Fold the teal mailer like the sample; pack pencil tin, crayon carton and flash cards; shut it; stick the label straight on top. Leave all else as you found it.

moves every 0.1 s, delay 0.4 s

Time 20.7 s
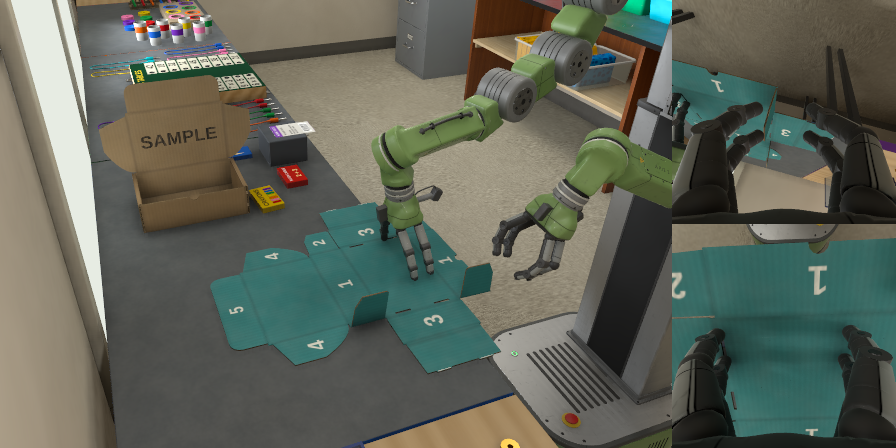C533 R540688514515599506536500407126t518426646i518574647m482575646r482425646e591615556 L588671481449586490548518414048t519532647i518468647m482468646r482532647e691641504

Rr500516505 L484551483486496512500
Rm500489504 L480548487492499507500
L476527488496500503500
Rm500488504 L476503488498500500500
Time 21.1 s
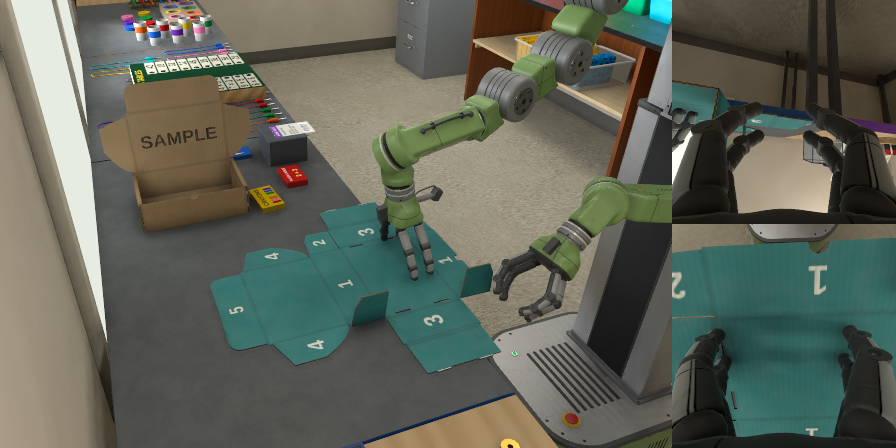C533 R540688514515599506536500407126t518426646i518574647m482575646r482425646e591615556 L586686468434562458556505418048t519532647i518468647m482468646r482532647e704643504

R503512503 L482487488497502497500
Rr500517505 L490479489496505494500
L496475490495506492500
L498472491494507492500
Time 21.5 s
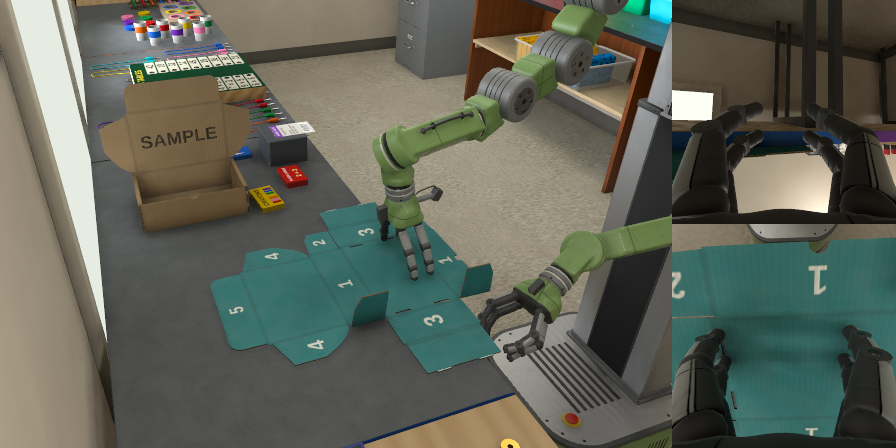C533 R540688514514599506536500407126t518426646i518574647m482575646r482425646e591615556 L579703461428547448559500419048t519532647i518468647m482468646r482532647e695648503

L498470493494508491500
Rr500517505 L497470495495509490500m500501501
Rm500487504 L494470498497511488500
Rm500487505 L492471502499512486500m500501501
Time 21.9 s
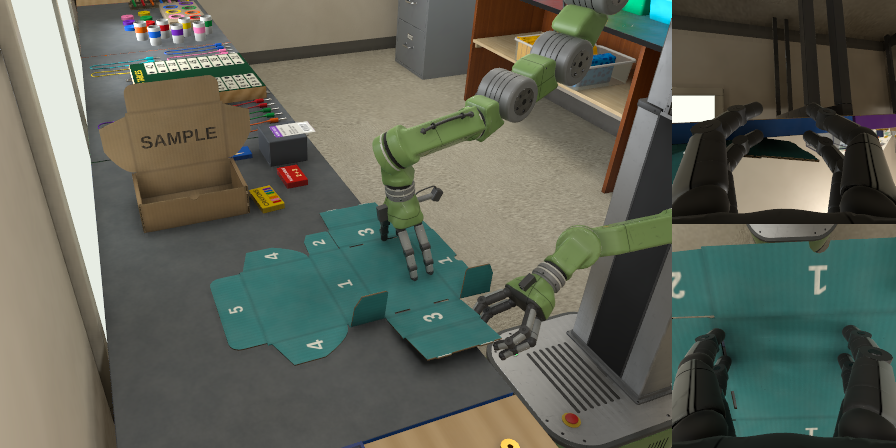C533 R539688514514599505536500407126t518426646i518574647m482575646r482425646e591615556 L575695457429549450553491416048t519532647i518468647m482467646r482532647e692647504

L489475508503514485500m500501500
Rm500486505r500518505 L488482512508514483500
L487489512512513483500
L487496511515510483500m500499500
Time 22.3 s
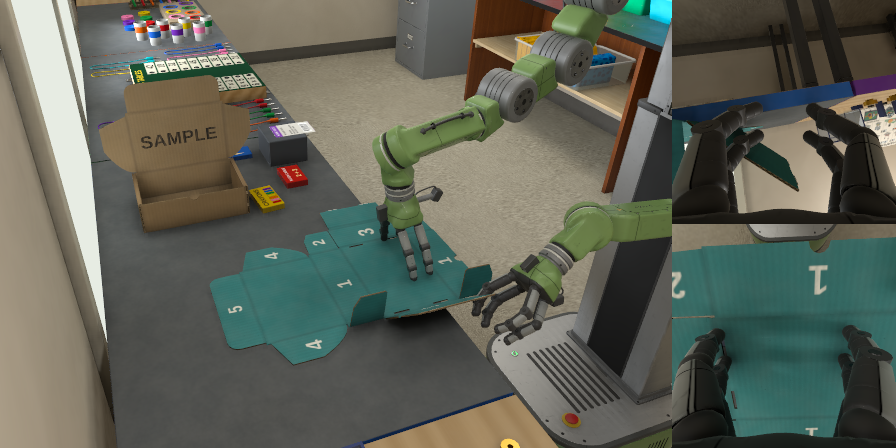C533 R539688514514599505535500406126t518426646i518574647m482575646r482425646e591615556 L574684455430556456539478411048t519532647i518468647m482468647r482532647e691646505

L487502509517508483500m500498500
L485504507517507482500
Rm500485504 L482502505517507482500m500497500
Rr500518506 L479499504517506482500e444482473
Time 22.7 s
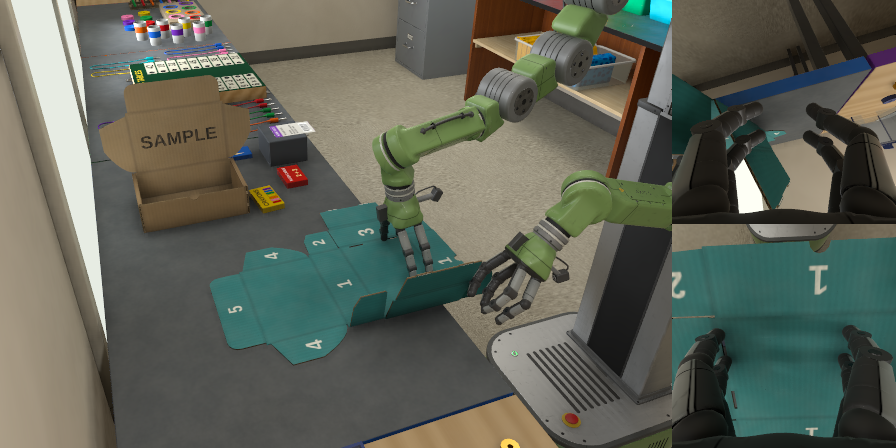C533 R539688514514599505535500406126t518426646i518574647m482575646r482426646e591615556 L570676459438574475516480403048t519532647i518468647m482470647r482532647e680644502

L476498504517503482500e442478473
Rm500485505 L476500507516498482500m500498500
Rm500485505r500519506 L479504514514492484500
L483509520511489487500
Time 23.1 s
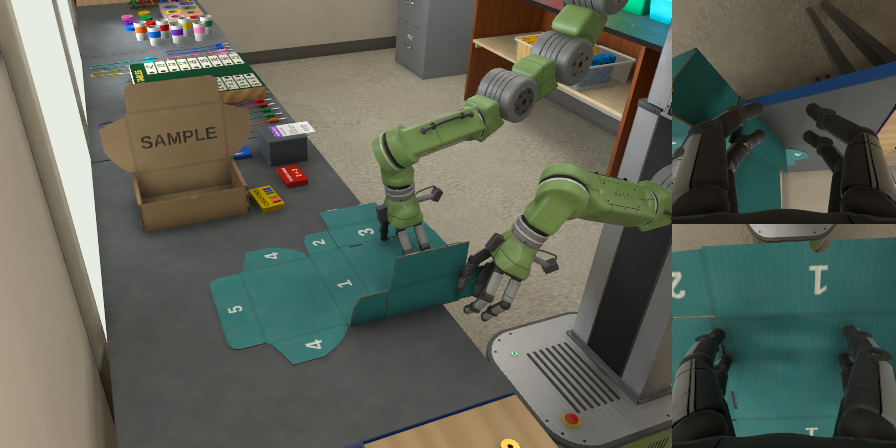C533 R539688514514599505535500406126t518426646i518574647m482575646r482425646e591615556 L565677463456590500502501400048t519532647i518468647m482469647r482532647e660640493

L487511524508488491500
Rr500520506 L494506518504488493500
Rm500484505 L509488496500486495500m500497500
L523471480496486497500
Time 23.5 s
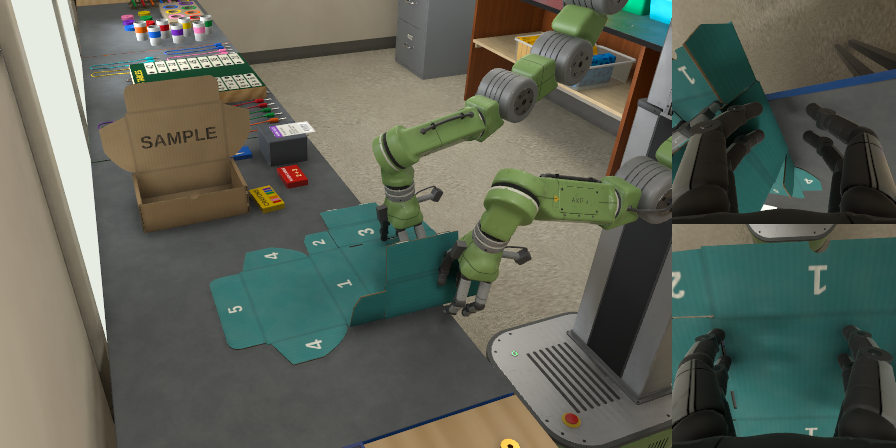C533 R539688514514599505535500406126t518426646i518574647m482575646r482425646e591615556 L556678467479595522507524403048t519532647i518468647m482468647r482532647e639630484

L535463482494490498500
R504511503 L541464497494495497500
R504510503 L543470515493498496500m500501500
R503509503 L537478530492500494500m500501500
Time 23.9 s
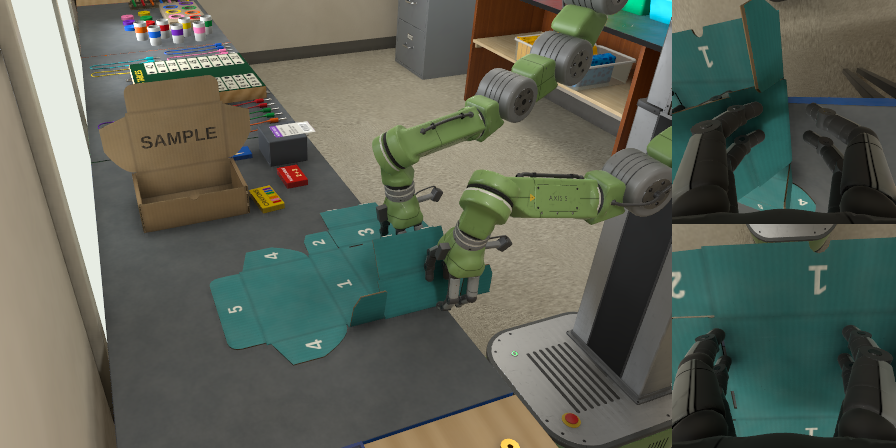C533 R539688514514599505535500406126t518426646i518574647m482575646r482425646e591615556 L555678472485596525527529408048t519532647i518468647m482469646r482532647e636627484

R503508504r500521505 L517487544492501490500
R504507503 L495493550494502486500
R503507503m500483505r500520505 L479497544497502480500
Rm500484505 L476498531499502479500
